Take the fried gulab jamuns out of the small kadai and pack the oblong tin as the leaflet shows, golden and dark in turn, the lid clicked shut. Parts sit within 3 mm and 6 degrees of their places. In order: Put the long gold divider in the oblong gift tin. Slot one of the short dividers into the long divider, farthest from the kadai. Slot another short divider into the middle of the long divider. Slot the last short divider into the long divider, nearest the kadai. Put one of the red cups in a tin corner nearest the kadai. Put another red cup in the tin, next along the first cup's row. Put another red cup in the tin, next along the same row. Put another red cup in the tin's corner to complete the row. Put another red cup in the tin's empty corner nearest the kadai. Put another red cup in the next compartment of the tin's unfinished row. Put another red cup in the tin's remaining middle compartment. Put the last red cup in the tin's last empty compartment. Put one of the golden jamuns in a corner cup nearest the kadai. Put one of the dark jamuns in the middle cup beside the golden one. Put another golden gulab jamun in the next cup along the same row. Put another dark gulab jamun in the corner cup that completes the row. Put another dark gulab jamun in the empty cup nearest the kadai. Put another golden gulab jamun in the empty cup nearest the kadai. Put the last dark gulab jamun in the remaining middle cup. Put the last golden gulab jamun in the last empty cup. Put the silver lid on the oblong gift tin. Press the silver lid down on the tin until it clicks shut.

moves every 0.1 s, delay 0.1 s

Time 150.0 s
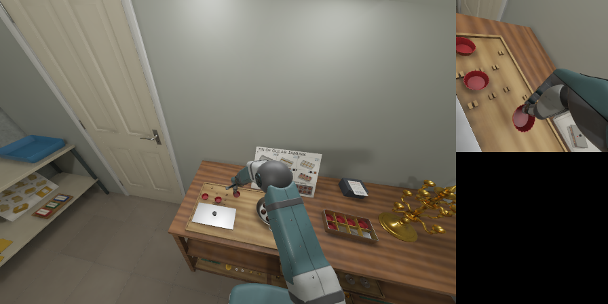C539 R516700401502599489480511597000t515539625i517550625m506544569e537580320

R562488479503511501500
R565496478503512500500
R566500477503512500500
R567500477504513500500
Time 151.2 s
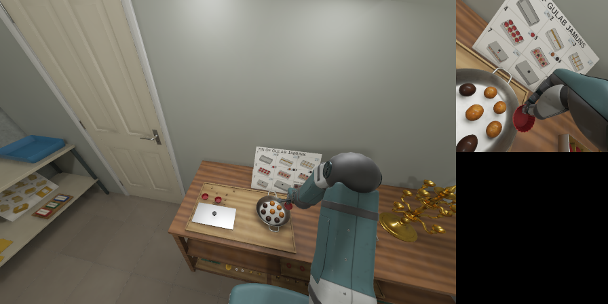C539 R594693374502600507534493594000t515539625i517550625m506544566e574563307

R568501476503514498500t501509497i500498499
R568501476504514497500
R568500476504514497500
R569500476503514497500
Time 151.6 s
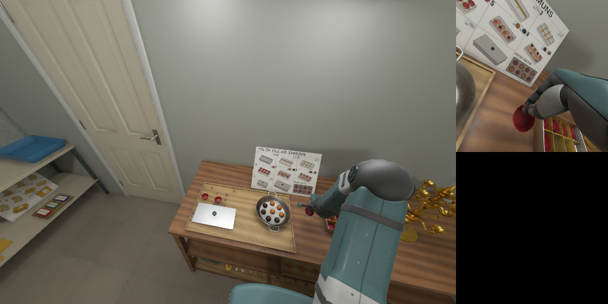C539 R621693365506599511553488584000t515539625i517550625m506544566e587565302

R568501477503513497500
R565503477503512497500
R559507479503511497500
R551513481502509497500
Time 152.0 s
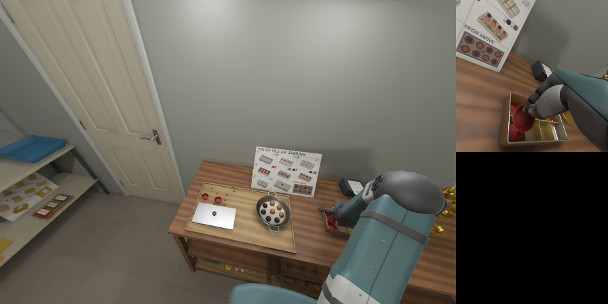C539 R648694356512598514567482572000t515539625i517550625m506544566e599568297

R540515485502507497500
R529515489501505498500
R516509494
R507503497
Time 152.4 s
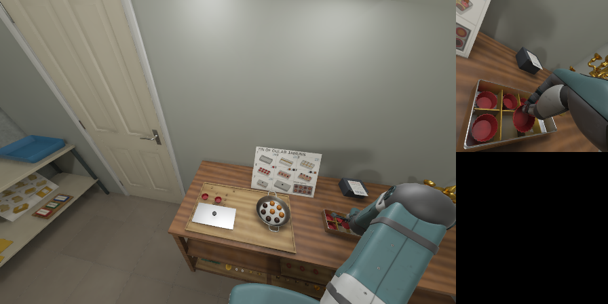C539 R665699350516598515574478563000t515539625i517550625m506544566e607576295

R502500499
hold
R500502501
R499508504500499499500
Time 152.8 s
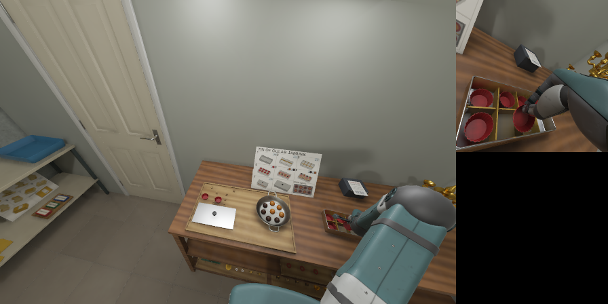C539 R667700350517598514574478563000t515539625i517550625m506544566e609577295

R498516507
R498521505
R499522500500500500500
R499518498
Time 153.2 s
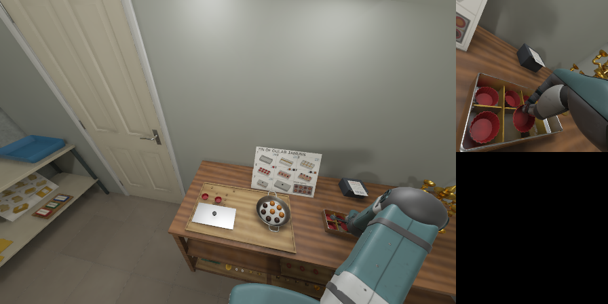C539 R667706351517597515574478564000t515539625i517550625m506544566e610582297

R499513497
R499508498
hold
R500500500
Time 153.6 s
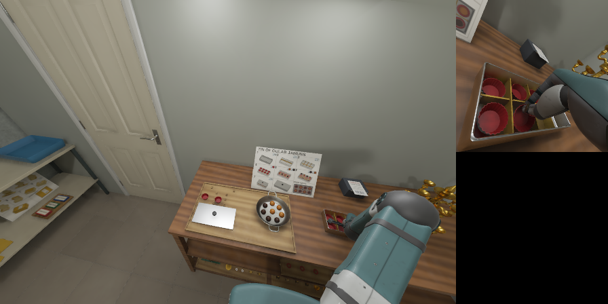C539 R666712351517597515574477564000t515539625i517550625m506544566e612586298

hold
Rt501507498
Rt500502500i500499500
Rt500499500i500501500
Rt500497500i499503501
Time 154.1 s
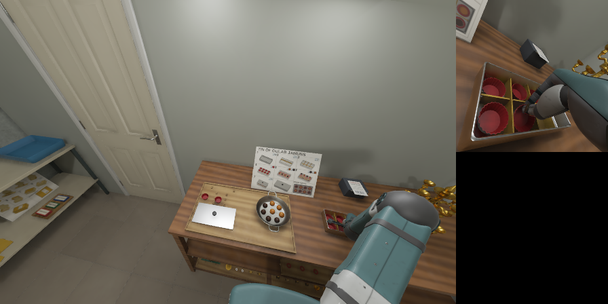C539 R666712351517597515574477564000t515538625i517550625m506544566e612586298

Rt500495499i499505501
Rt500494499i498512501m500500504
Rt500496499i499509500m500500506
Rt500502500i499504499m500500506
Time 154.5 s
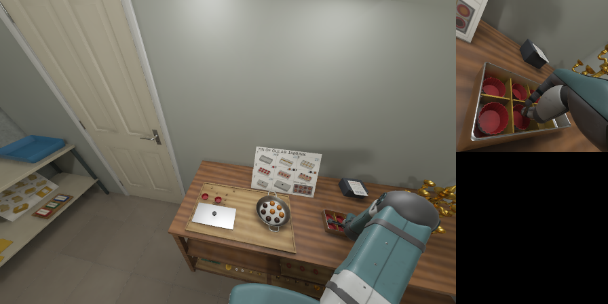C539 R666712351517597515574477564002t515533624i516556627m506543568e612586298

R500498500i500500499m500499503
R500489500m500500502
R499479500
R492469502500499501500
